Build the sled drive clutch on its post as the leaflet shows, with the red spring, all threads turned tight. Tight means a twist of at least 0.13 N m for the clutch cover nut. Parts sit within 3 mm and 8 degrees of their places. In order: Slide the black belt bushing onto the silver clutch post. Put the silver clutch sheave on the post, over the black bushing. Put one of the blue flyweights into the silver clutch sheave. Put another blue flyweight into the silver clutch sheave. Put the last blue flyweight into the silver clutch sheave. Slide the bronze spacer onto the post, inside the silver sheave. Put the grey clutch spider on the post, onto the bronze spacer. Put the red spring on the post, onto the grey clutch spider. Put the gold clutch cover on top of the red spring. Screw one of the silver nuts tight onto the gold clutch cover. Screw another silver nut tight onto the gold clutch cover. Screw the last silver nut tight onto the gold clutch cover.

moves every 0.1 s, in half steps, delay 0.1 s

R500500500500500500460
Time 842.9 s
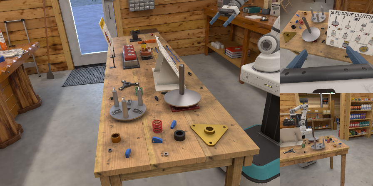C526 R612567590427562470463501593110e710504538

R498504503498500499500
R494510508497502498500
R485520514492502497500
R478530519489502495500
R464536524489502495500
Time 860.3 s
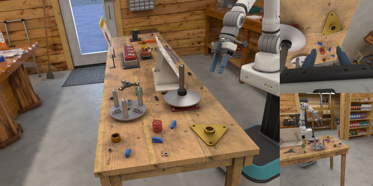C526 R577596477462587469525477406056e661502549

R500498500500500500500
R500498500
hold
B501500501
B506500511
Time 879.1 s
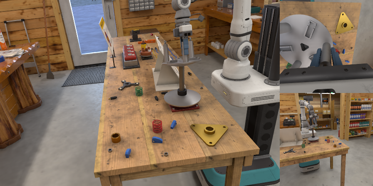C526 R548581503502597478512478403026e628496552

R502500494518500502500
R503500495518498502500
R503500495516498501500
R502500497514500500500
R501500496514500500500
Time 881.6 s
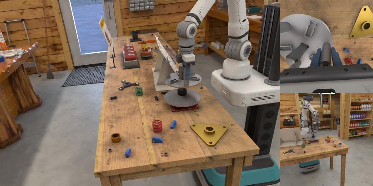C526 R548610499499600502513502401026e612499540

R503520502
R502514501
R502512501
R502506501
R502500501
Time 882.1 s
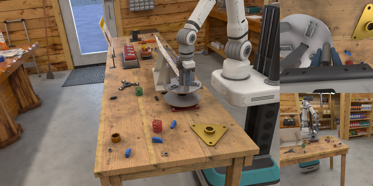C526 R548618498499600502512502401026e608500538

R502494501
hold
hold
hold
R502492501
R502494501
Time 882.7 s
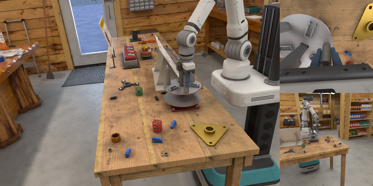C526 R547619499499600502513502401026e607501537

R503498502
R503500502
R503502502
R503504502
hold
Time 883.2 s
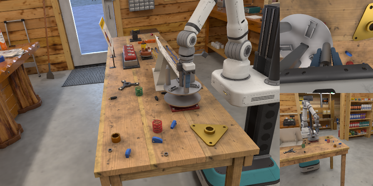C526 R548620498499600503513503401026e606501537

hold
R500490500504500501500
hold
hold
hold
R500490500504500501500
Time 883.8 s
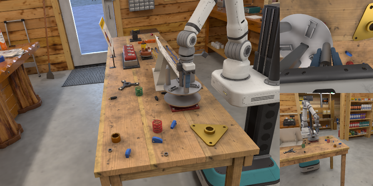C526 R548620498499600502513503401026e607501537

hold
hold
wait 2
R501500498500500500523
hold
hold
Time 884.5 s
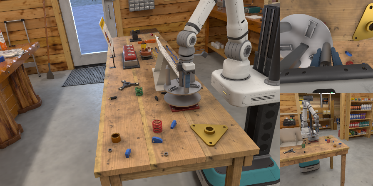C526 R547619498499600502513502401026e607501537

hold
R501500503
hold
hold
hold
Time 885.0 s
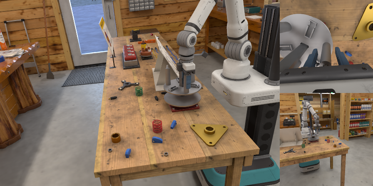C526 R548620498499600502513502401049e606501537

R502504501
hold
R502490501
R500472500
R500452500500502500500
R499438497
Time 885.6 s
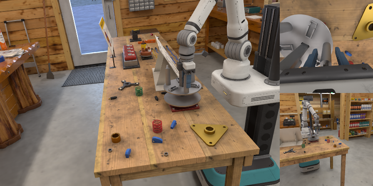C526 R548618499499600502513502401049e608500538

R496420495498506503500
R494408491494512508500
R490400486489522512500
R485396483484530516483
R480392476479540520500
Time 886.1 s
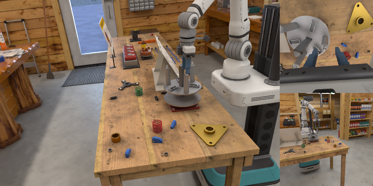C526 R547597497494600498503499400049e619498545

R477392474472546522500
R476398471468550522500
R474412470463552518500
R474442467462554513500
R475476469462554506500
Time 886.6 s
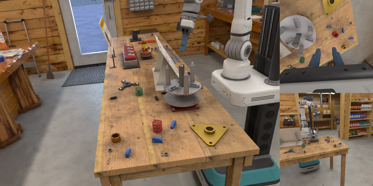C526 R541570490473594480466471410032e632496554

R475516469465552498500
R477550470466552489500
R480586469469552481500
R482610470473552476500
R483622471478554472500
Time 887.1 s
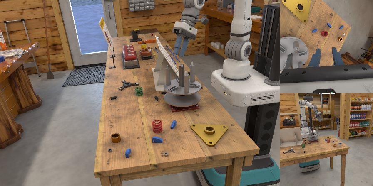C526 R535576482465588467429452448032e628496551

R482624473482554470500
R485624475485556468500
R487624477491556464500
R489624478498558464500
R488624479503558463500
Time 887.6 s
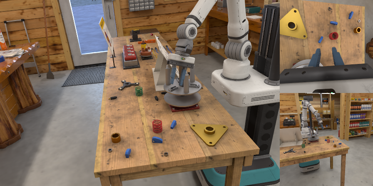C526 R531609475474592470404472497032e607501537

R491616482507556466500
R491604484508552471500
R494584488509544480500
R494566491509534484500
R497546493508524488500
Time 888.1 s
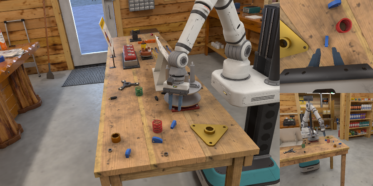C526 R528637470489598484409497542032e586514520

R498528496505514493500
R499512497501506498500
R500504500500502500500
hold
hold
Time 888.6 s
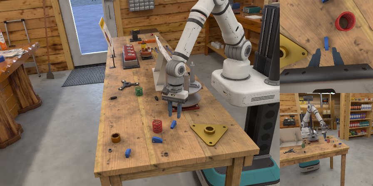C526 R528645469493599489415500553032e581519515

hold
R502498501
R500502500
R498506496
R496516495
R494524491
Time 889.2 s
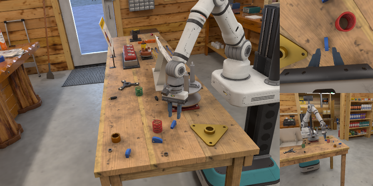C526 R528645468493599489415500553032e581519515

R494528491502502501500
R494528491
R496522495500500500500
R498514499
R498506499
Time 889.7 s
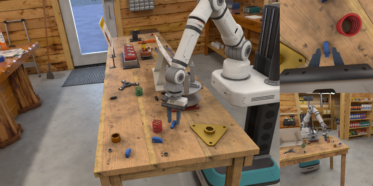C526 R526652467493599489415500553032e577523511

hold
hold
R500498500500500500468
hold
hold
hold
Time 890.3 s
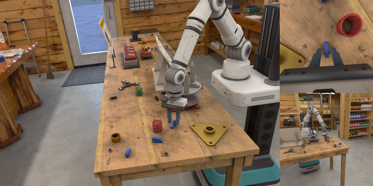C526 R526652466493599489415500553025e577524511

hold
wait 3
R500498500
R500492500
R500480500
R501468503499500502500
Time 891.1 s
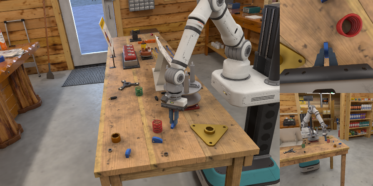C526 R526652466493599489415500553011e577524511

R499452504497498505500
R497434508494494508500
R496412512491490513500
R496398517488486518500
R496388527486484524500
